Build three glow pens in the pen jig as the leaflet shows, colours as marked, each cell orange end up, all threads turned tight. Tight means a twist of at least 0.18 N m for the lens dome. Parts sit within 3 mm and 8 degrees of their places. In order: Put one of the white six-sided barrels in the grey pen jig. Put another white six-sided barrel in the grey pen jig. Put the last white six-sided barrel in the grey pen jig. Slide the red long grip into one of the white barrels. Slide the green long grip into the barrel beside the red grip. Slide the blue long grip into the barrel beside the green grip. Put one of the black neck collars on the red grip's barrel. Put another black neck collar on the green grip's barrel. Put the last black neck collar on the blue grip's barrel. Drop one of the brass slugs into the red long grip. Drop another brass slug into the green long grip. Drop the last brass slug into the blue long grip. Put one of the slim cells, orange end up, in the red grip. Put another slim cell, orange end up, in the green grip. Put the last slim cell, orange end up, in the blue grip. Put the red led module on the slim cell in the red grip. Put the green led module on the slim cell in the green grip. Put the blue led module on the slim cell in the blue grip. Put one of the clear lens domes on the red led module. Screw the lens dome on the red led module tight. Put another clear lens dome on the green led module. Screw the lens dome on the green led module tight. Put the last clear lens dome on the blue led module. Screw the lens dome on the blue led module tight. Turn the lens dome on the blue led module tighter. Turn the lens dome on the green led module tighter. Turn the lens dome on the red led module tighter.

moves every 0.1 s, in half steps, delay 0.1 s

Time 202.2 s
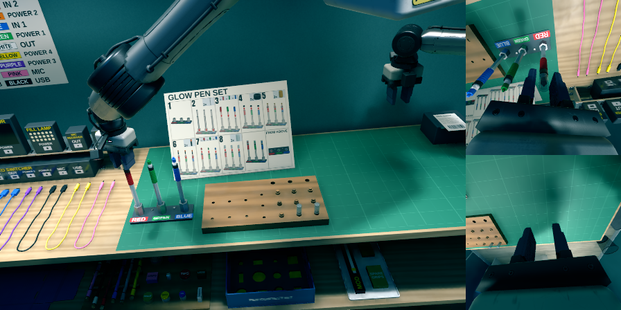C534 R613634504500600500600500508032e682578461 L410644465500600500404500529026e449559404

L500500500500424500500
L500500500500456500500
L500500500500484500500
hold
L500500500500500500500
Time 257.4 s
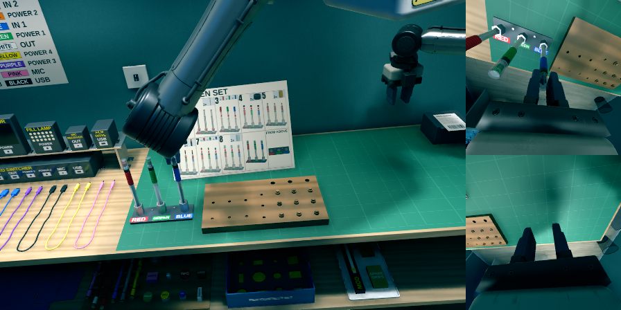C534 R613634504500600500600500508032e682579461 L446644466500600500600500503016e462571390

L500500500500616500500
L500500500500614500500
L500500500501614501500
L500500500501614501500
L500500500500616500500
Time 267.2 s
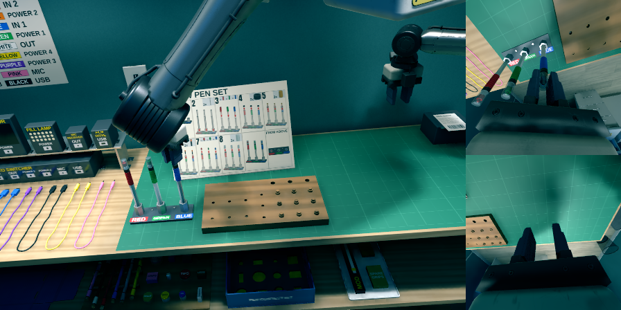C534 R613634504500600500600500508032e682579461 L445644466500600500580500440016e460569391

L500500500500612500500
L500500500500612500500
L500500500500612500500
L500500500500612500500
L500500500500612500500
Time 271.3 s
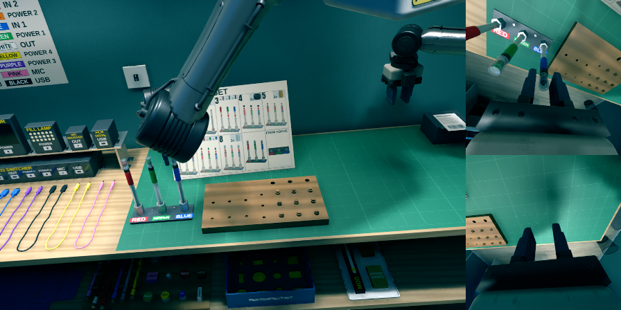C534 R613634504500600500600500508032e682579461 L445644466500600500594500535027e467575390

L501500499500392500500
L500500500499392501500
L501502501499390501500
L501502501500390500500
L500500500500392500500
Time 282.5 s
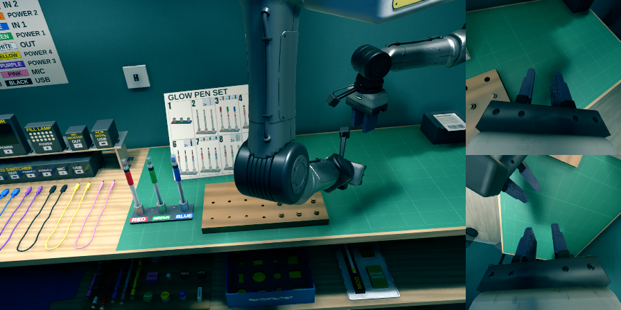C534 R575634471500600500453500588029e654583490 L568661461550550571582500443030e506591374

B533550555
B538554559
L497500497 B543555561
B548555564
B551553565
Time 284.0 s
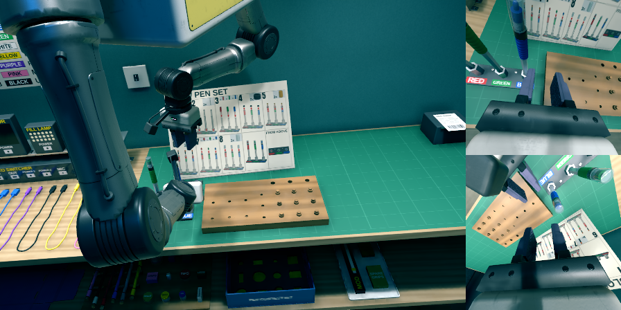C534 R454634467500600500412500547029e509583528 L453661455501550587600500498030e452591348

B511505512
hold
hold
hold
hold
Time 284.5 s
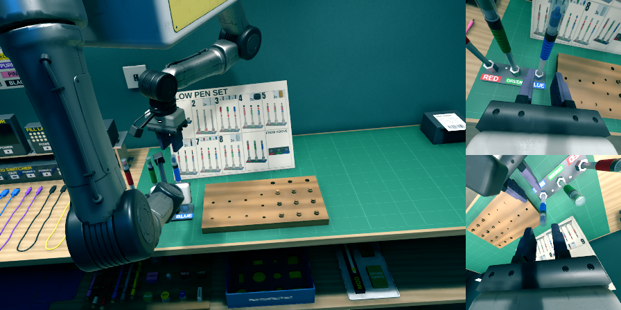C534 R446634467500600500410500543029e499583529 L447661454498550587600500502030e449591347

hold
hold
hold
R497522494500502500500 L498522510500502500500
R495544489500504500500 L495542524
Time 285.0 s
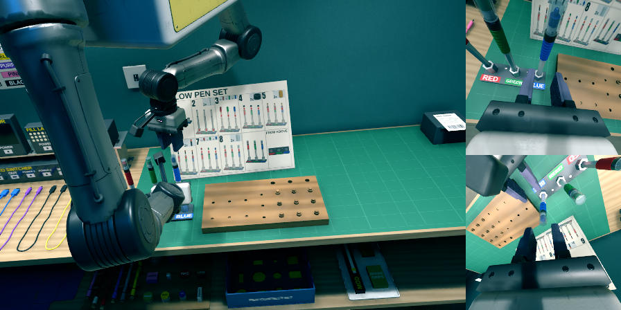C534 R446634467500600500410500543029e499583529 L447661454498550587600500502030e449591347

R495552491 L489552544500502500500
R497544497 L493548554500504500500
R501528501 L495532555
L498514547
L502504526
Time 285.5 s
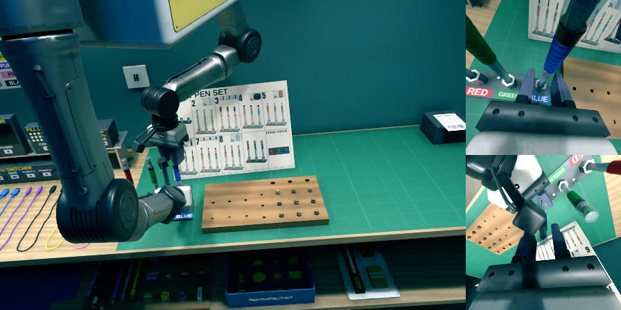C534 R446644466500600500411500545029e499585526 L445671466500549587600501500030e438595363

hold
L499502499
R499500499
R500500500500500500471 L500500500500500500470
hold
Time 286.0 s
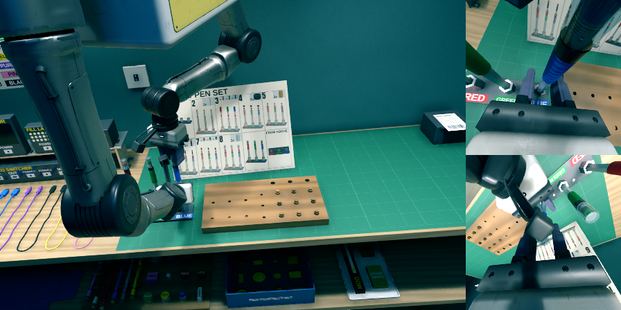C534 R446644465500600500411500545029e499585526 L445672468500550587600500500030e438596367

R500500500
hold
hold
hold
hold
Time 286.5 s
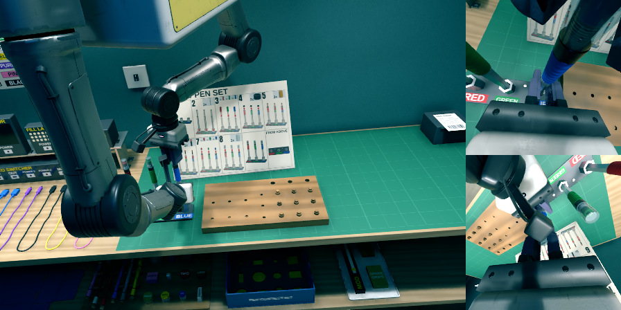C534 R446644465500600500411500545015e499585526 L445672468500550587600500500012e438596366

hold
R500500500500506500500
R500500500500528500500
R500500500500556500500
R500500500500582500500
R500500500501598501500
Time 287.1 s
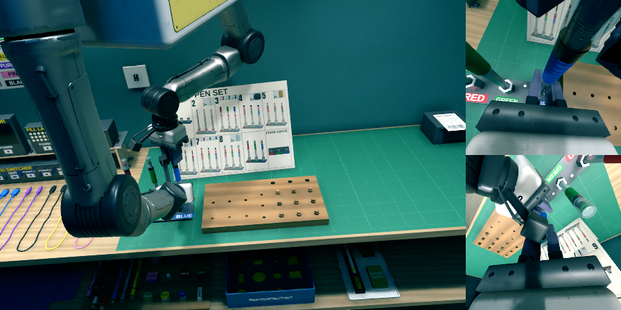C534 R446644465500600500421500561015e502586523 L445672468500550587600500500011e438596366

R500500500500606500500
R500500500500606500500
R500500500500594500500
R500500500500576500500
R500500500500544500500
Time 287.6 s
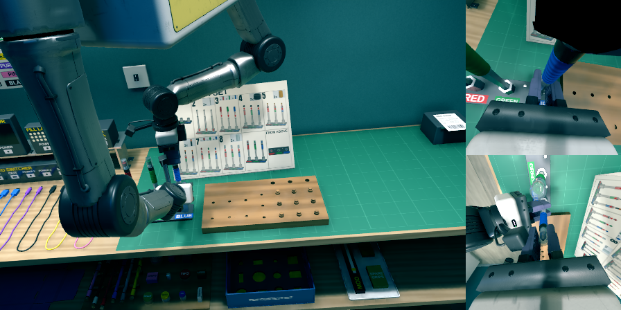C534 R446644465500600500496500600016e515587507 L445672468501550587600500499011e437596366

hold
R500500500500504500500
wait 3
R500500500500502500515 L499500499500498500519
hold
hold
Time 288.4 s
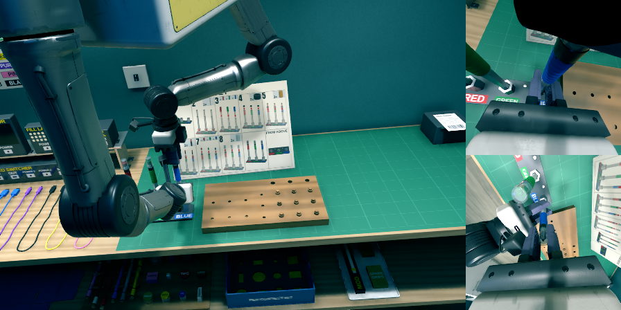C534 R445644465500600500514500599015e518587502 L446672468501550587600500499011e437596366

hold
L500500500
hold
hold
hold
hold
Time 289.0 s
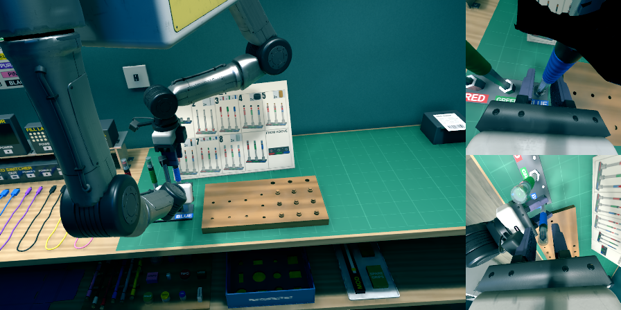C534 R445644465500600500515500599030e518586502 L445672468500550587600500500030e438596366

hold
hold
hold
L501500501
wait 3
R500490500500492500500 L499500473
R500480500500482500500 L492500452
R499470499500470500500 L461500445
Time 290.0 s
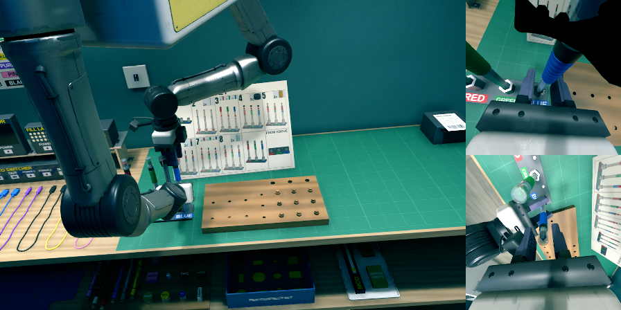C534 R446644465500600500515500599030e517586503 L445672468500550587600500500030e438596365

R499464499500464500500 L430498468
R490468504500462500500 L412498501
R484478501500462500500 L425500525
R476490501500462500500 L455500543
R469496499500462500500 L484502544
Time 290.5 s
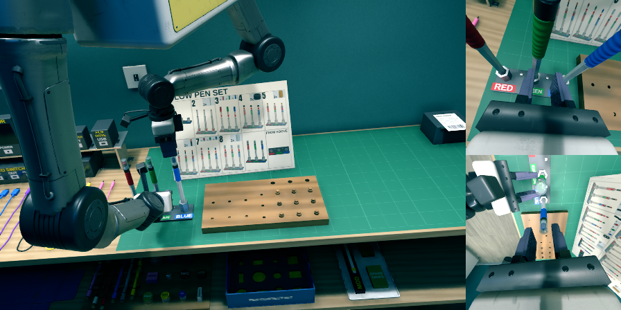C534 R444636465500600500483500599030e513587510 L430672462500550587600500500030e424594361

R468500498500462500500 L499502528
R466500499500462500500
R468500498500460500500 L499500499
R466500499500462500500 L499500499
R467500501500462500500
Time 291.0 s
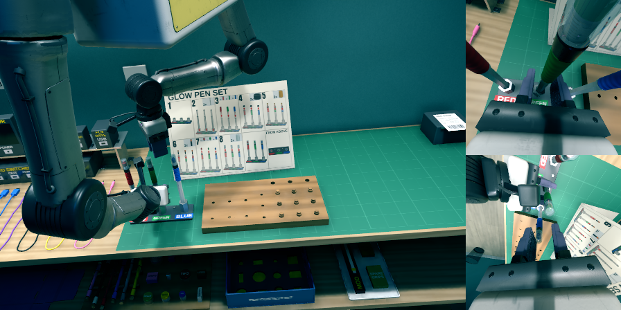C534 R436636465500600500451500587030e501589515 L428672468500550587600500500030e423595367

R469502499500462500500
R473506498500464500500
R479512498500468500500
R489516500500472500500
R497522500500474500500
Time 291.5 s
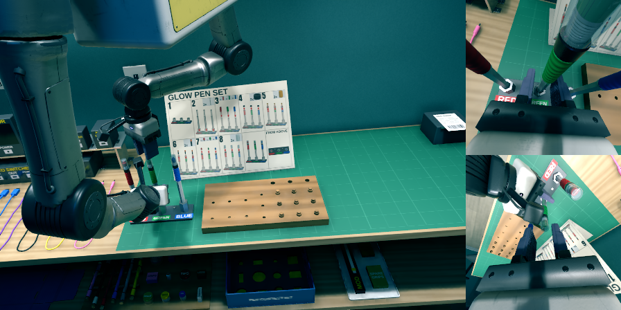C534 R428637465500600500426500567030e490590519 L428672468500550587600500500030e423595367

R500524500500476500500
R501526501500478500500
R500522500500480500500
R500518500500482500500
R499510499
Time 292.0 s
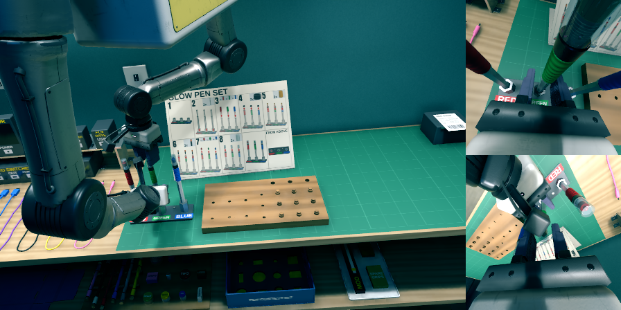C534 R428643466500600501413500549030e487589521 L428672468500550587600500500030e423595367

hold
hold
hold
R500500500500500500470 L500500500500500500470
hold
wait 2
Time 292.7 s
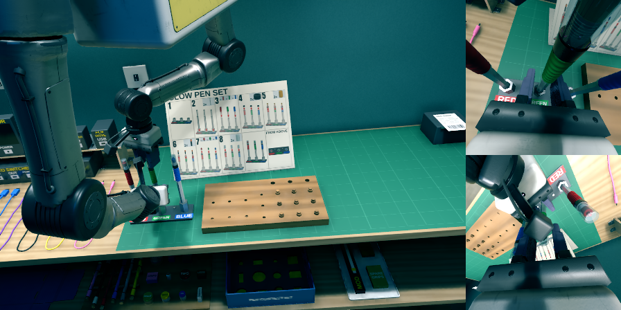C534 R428644465500600500411500546030e486589522 L428672468500550587600500500030e423595367

hold
hold
hold
hold
R500500500500504500500
R500500500500526500500
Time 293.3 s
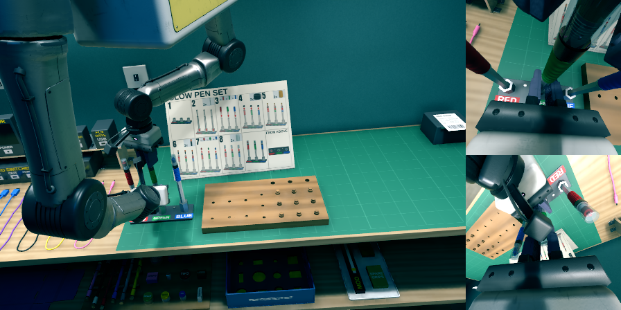C534 R428644465500600500411500546015e486589522 L428672468500550587600500500011e423595367

R500500500500554500500
R500500500500580500500
R500500500500596500500
R500500500499602501500
R500500500500604500500
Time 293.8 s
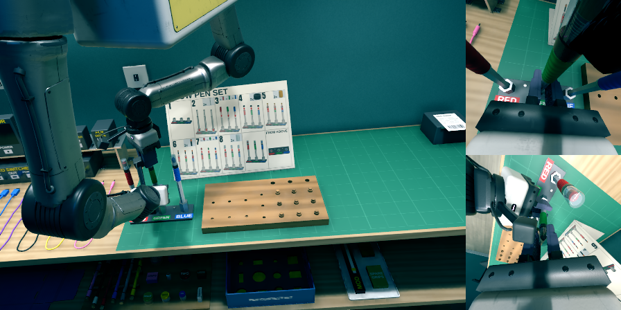C534 R428644465500600500445500584015e494591513 L428672468500550587600500499011e423595367

R500500500500604500500
R500500500500602500500e540504426
R500500500500592500500
R500500500500574500500
R501500499500544500500
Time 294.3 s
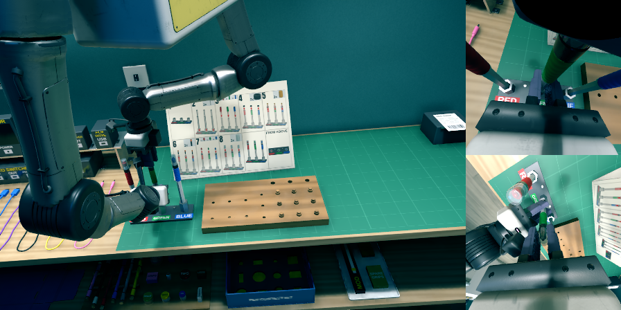C534 R428644465500600500523500597016e504593495 L428672468501550587600500498011e422595367

hold
R500500500500504500500
hold
R500500500500502500515 L500500500499498499519
hold
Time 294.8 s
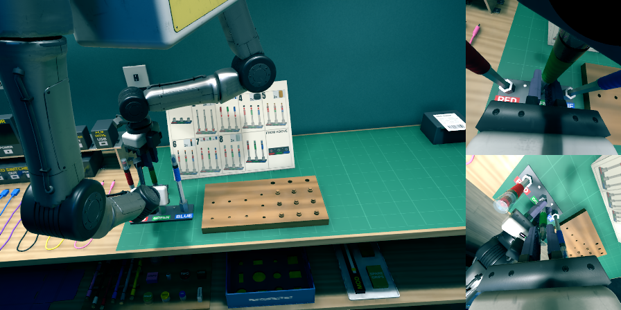C534 R428644465500600500548500588015e506592489 L428672468501550587600500499011e422595367

hold
hold
hold
hold
hold
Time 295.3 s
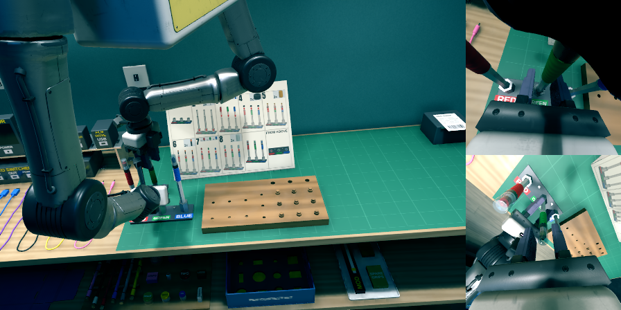C534 R428644465500600500548500588030e506592489 L428672468500550587600500500030e423595367

hold
R500500500500480500500
R500500500500460500500 L499500496
R499500501500442500500 L499500476
R500500500500434500500 L492500455
R500500500500438500500 L461500451
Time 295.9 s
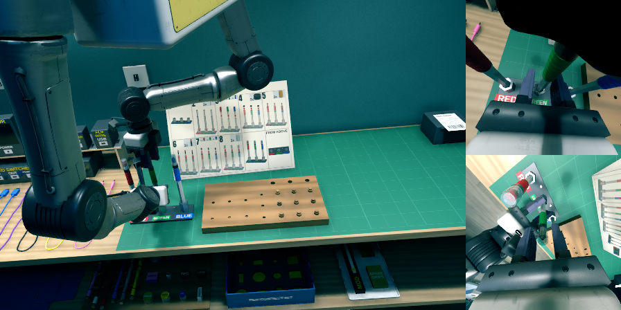C534 R428644465500600500526500597030e504593495 L428672467500550587600500500030e423595365

R500498500500448500500 L426498469
R496488501500462500500 L412498501
R497476500500470500500 L426500527
R501464501500470500500 L457502544
R499458501500466500500 L482502545
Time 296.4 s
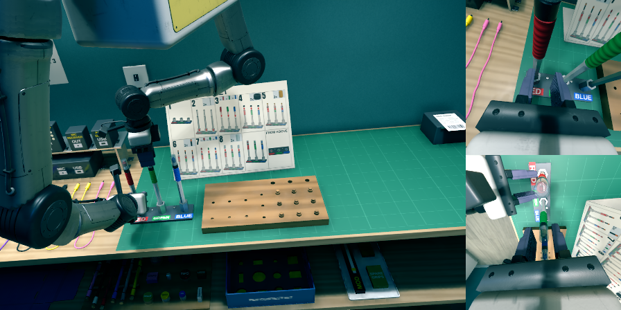C534 R428643465500600500485500599030e499592505 L414672461500550587600500500030e409591364

R483470500499464499500 L499502528
R470486498499462499500 L501500510
R460498499500462500500
R458500499500462500500
R458500499500462500500
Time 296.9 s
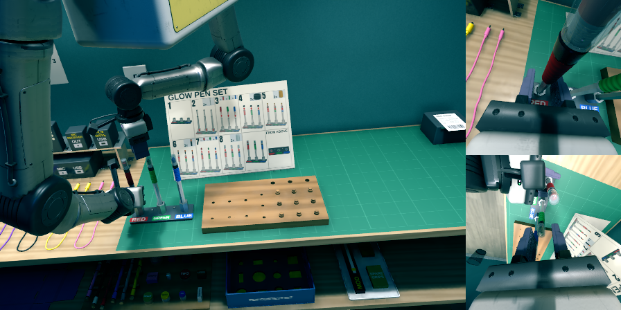C534 R424636465500600500455500589030e490592511 L410672468500550587600500500030e407592370

R458498499500462500500
R458500499500462500500
R460502499500464500500
R473512501500468500500
R489522500499472501500
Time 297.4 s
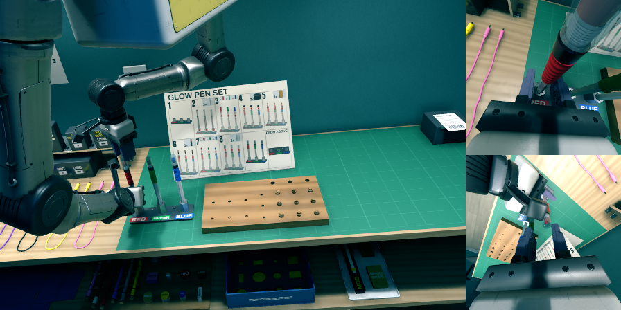C534 R413636465500600500428500569030e477592515 L410672468500550587600500500030e407592370

R497528500497474500500
R500530500499476499500
R499526501500480500500
R500522500500484500500
R501512499500490500500
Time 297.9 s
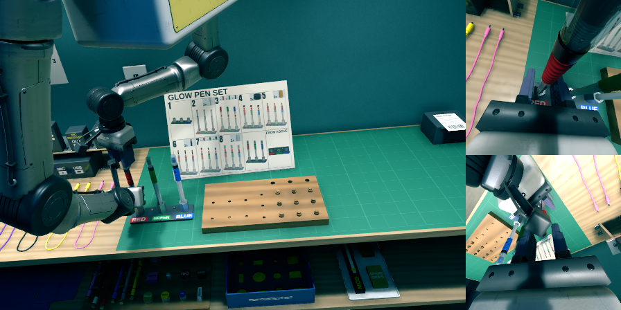C534 R410642466500600500413500550030e473591518 L410672468500550587600500500030e407592370

R500506500
hold
hold
R500500500500500500470 L500500500500500500470
hold
hold
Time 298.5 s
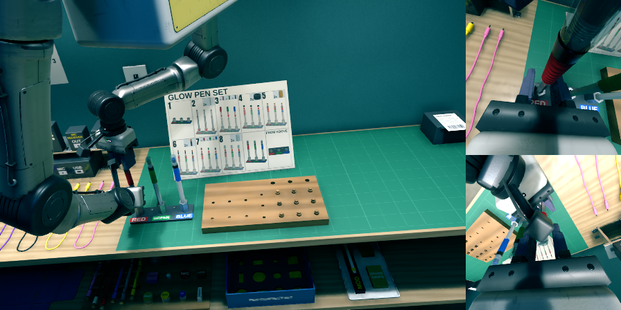C534 R410644466500600500411500545030e473590518 L410672468500550587600500500030e407592370

hold
hold
hold
hold
hold
R500498500500504500500
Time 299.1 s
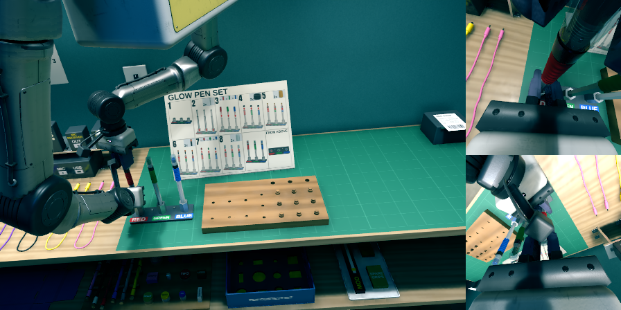C534 R410644466500600500411500545015e473590518 L410672468500550587600500500011e407592370

R501498499500528500500
R500500497500556500500
R499500499500582500500
R500500500500598500500
R500500500499608501500
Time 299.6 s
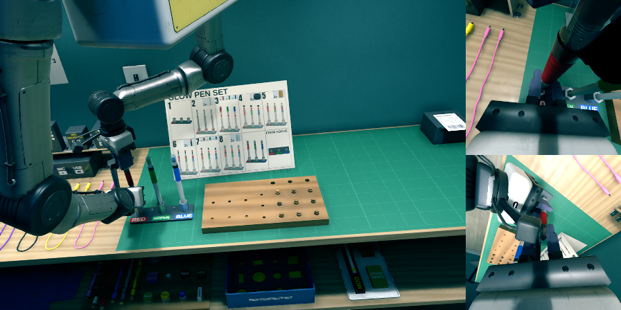C534 R410644465500600500438500578015e477592513 L410672468500550587600500500011e407592370

R500500500499606501500
R500500500500594500500
R500500500500576500500
R500500500499546499500
R500500500500520500500
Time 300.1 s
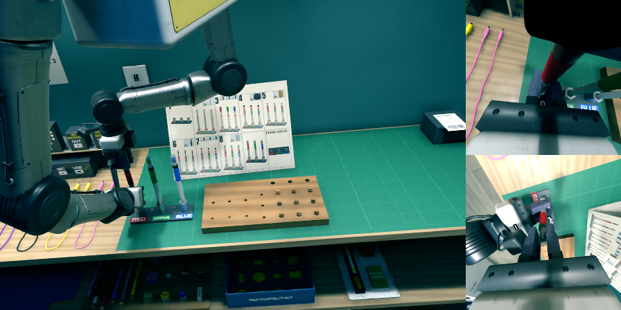C534 R411644465500600500511500599015e486596496 L410672468501550587600500499011e406591370

R500500500500506500500
hold
R500500500500502500515 L500502500500498500519
hold
hold
hold
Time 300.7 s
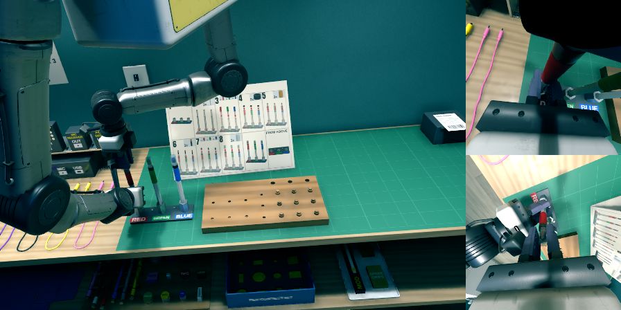C534 R411645465500600500515500599015e487596494 L410672468501550587600500499011e406591370

hold
R500498500
hold
hold
hold
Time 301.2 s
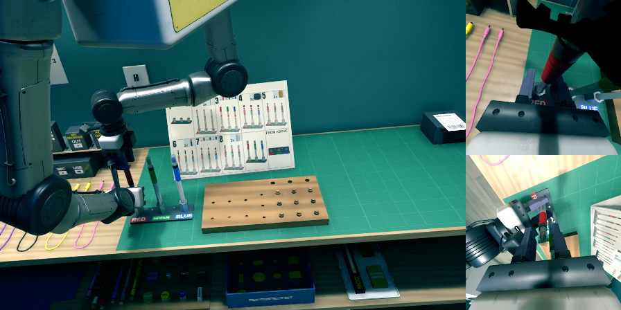C534 R411644466500600500516500599030e487596494 L411672468500550587600500500030e407592370

hold
R500478500 L499498476e492494480
R500454500 L500496450e491492456
R499428499 L500488419e493486423
R499414499 L503476408
R500404500e482500504 L502466404
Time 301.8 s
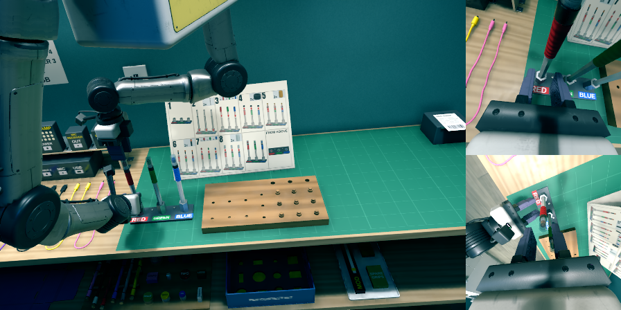C534 R411634466500600500516500599030e487596494 L410670457500550586600500500030e406590362

R500408500 L500460411
R500426500 L500464431
R500448500 L502474451
R500472500 L500486475
hold
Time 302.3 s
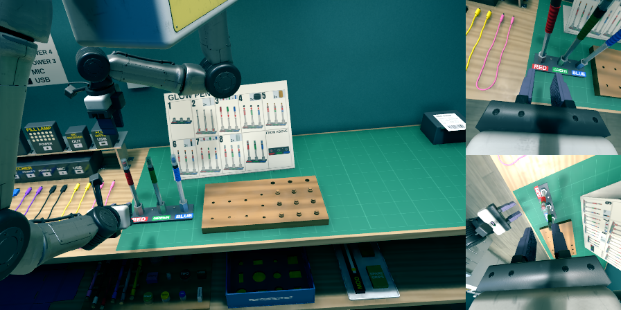C534 R410615465500600500516500599030e483596494 L410662439500550586600500500030e406583340

hold
hold
hold
hold
hold
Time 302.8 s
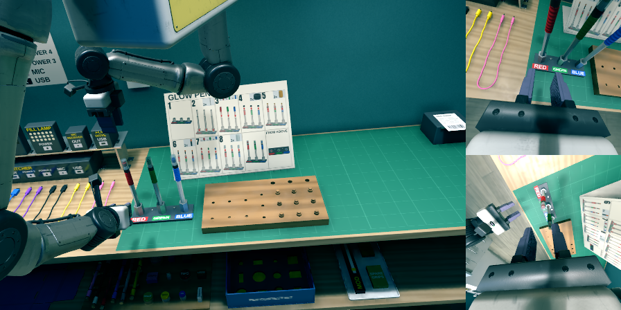C534 R411614465500600500516500599030e482596494 L410662438500550587600500500030e405583339

hold
hold
hold
hold
hold
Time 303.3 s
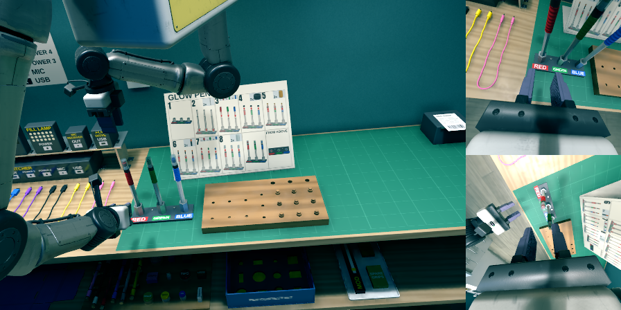C534 R411614466500600500516500599030e482596494 L410662438500550587600500500030e405583339

done
